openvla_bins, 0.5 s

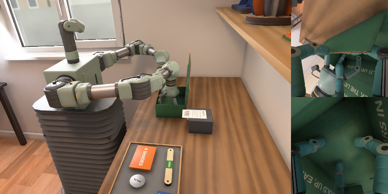R 149 64 1185, 7 89 46, -35 -41 84, 65, tips 0 -41 143, 35 20 143, -35 20 143. L 94 -30 1244, -6 97 -25, 39 26 88, 44, tips 0 30 132, 26 -15 132, -26 -15 132. Base. Camera 622, -7 -89 -46

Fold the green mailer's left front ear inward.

128 128 128 128 128 128 126 128 129 128 129 129 128 128 128 128 148 120 134 131 101 137 79 128 128 128 128 128 128 128 128 128 128 128 128
